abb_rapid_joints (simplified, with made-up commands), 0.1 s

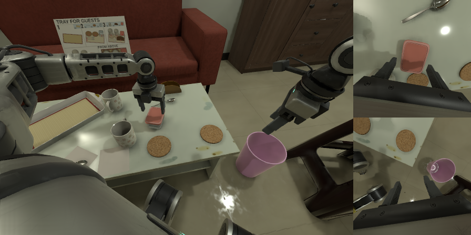R joints 72 29 -61 98 78 -102 -14, 459 -86 200, 4 16 -99, 97 -23 0, 60. L joints 72 65 -84 103 80 -81 55, 428 324 87, 2 0 -100, 29 -96 1, 79. Torso joints 31. Base. Head 28 48. Camera 110 37 499, 59 32 -74, 47 -88 0
T_ROB_R: MoveAbsJ [71.5,28.8,-60.9,98.0,78.3,-102.0,-13.8], v10, fine, tool0;
T_ROB_R: g_MoveTo 59.5;
T_ROB_L: MoveAbsJ [71.9,65.0,-83.5,102.5,79.9,-81.2,54.7], v10, fine, tool0;
T_ROB_L: g_MoveTo 79.3;
Set_torso [30.7];
Set_base [0.0,0.0,0.0];
Set_head [28.2,48.0];

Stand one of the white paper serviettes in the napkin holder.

T_ROB_L: MoveAbsJ [72.7,77.2,-81.6,117.1,78.7,-79.8,47.8], v600, fine, tool0;
T_ROB_L: g_MoveTo 69.1;
Set_head [28.1,48.0];
